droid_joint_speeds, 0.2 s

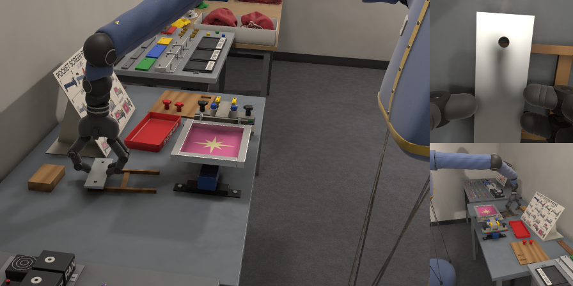R joints 90 12 -119 66 -63 11 -39, 920 -48 32, 1 0 -100, -99 -11 -1, 43, tips 0 -35 160, 15 30 160, -15 30 161. Torso joints 781. Base. Camera 487 1346 801, 7 -90 -42, -99 -10 5

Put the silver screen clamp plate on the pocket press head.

[0.20, 0.04, -0.02, 0.16, -0.06, 0.10, 0.09, 0.82, 0.000, 0.005, -0.005, 0.000, 0.000, 0.000, 0.000, -0.005, -0.004, 0.001, 0.000, 0.000, 0.00]
